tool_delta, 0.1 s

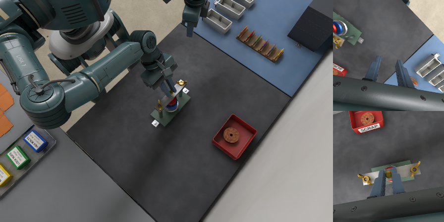R 0 723 343, 37 87 -32, -66 0 -75, 15. L 73 651 546, 0 100 -1, 27 1 96, 34. Base. Camera 864, -2 94 35, 100 2 0

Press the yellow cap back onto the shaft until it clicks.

R498500503500500500493 L500500500500500500500 B500500500
